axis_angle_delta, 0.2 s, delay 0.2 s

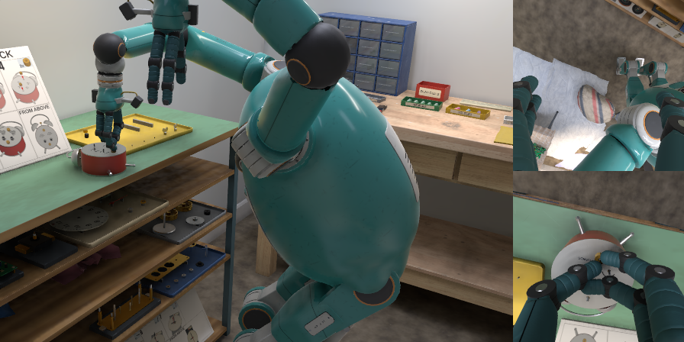R 491 -34 73, 0 1 -100, 14 99 1, 0, tips 0 -5 142, 12 10 144, -12 -11 126. L 248 362 328, 0 0 -100, 0 -100 0, 126, tips 0 75 145, 12 -74 147, -12 -74 147. Base. Camera 14 1334 559, 8 -93 -36, -99 -11 6

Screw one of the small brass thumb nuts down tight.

right position: -0.5 -0.3 -0.7; rotation: 0.00 0.01 -1.00 50.6; thumb: 0.0 2.6 -1.9; index: 0.0 -2.6 -1.4; middle: 0.0 -0.2 -0.1
left position: 0.1 0.0 0.0
base: 0.0 0.0 0.0
